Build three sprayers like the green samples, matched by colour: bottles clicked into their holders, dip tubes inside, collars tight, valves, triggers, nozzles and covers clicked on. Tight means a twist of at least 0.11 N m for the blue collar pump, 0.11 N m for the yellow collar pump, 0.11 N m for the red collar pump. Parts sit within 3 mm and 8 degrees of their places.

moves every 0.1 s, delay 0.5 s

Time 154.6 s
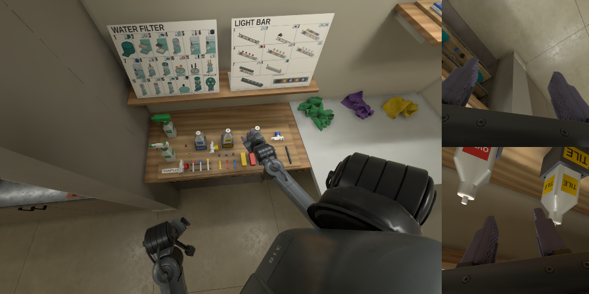C565 R526691356481568571429541442048e585643244 L454684240500600500436500423094e483648157 E450565

R465533513484481472500
R476525516486485477500
R486517515489490484500
R495510507493495492500
hold
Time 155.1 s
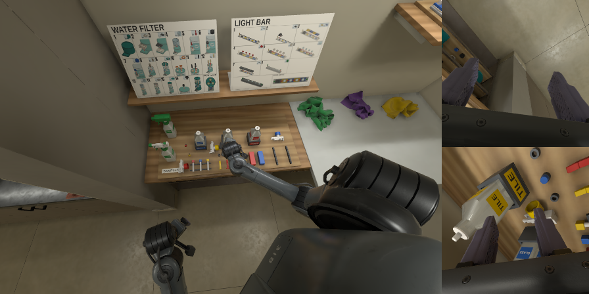C564 R505713353499588547485546413048e571652279 L458689243500600500435500424094e486653159 E450565

R500501499
hold
R499501501
R501510503
R502520504
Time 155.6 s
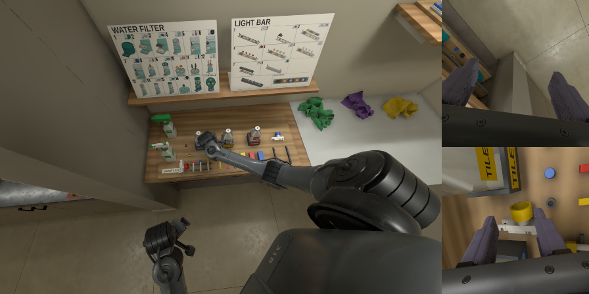C565 R490718357520593531516528405048e548643290 L453684240500600500436500423094e483648156 E450565

R502524504
R501522503
R502517503
R501511502
R501506501
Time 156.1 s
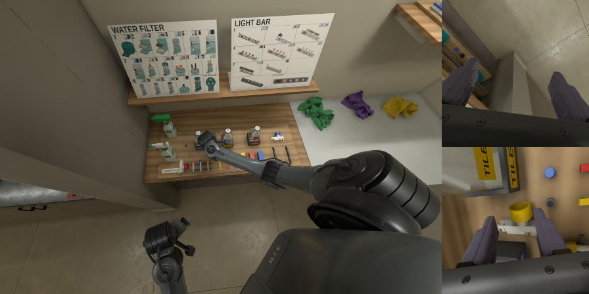C565 R490721357520593531516528405048e546643290 L454684240500600500436500423094e483648156 E450565

hold
hold
R500500500500500500460
R500500500500500500460
R500500500500500500460
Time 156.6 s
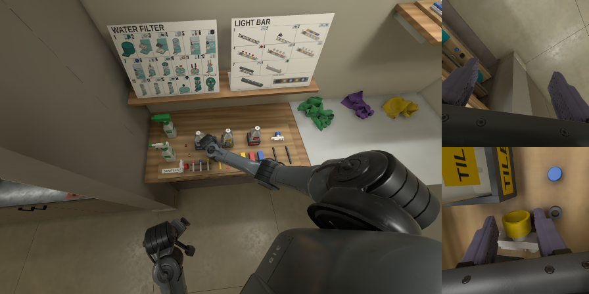C565 R491731359520593531516528405048e542642290 L454684240500600500436500423094e483648156 E450565

hold
R500500500500500500460
R500500500500500500490
R500500500500500500490
R500500500500500500490
hold
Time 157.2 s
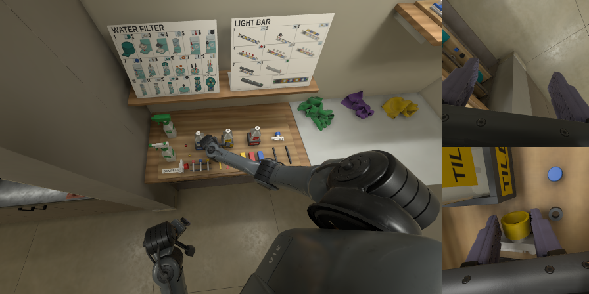C565 R491731359520593531516528405035e542642290 L454684240500600500436500423094e483648156 E450565

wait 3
R500488500
R500476499501501502500
R499468494506504510500
R499462489512507519500
R500455487515510527500
R501449490516511532500
R503447495516512535500
R506448501515512536500
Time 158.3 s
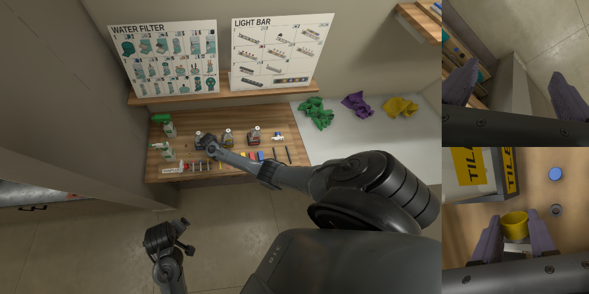C565 R491724359517593533514530406034e549644287 L453684240500600500436500423094e483648157 E450565

R509452507513511537500
R512458511511509538500
R514467516509508539500
R516478520507506540500
R517494524506504540500
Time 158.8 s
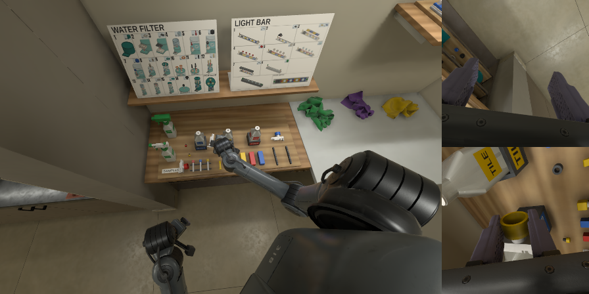C565 R491698354477579557472551418034e569648258 L454684240500600500436500423094e483648157 E450565

R519508527504503538500
R517516524500503527500
R512518517497503515500
R506512509497503506500
hold
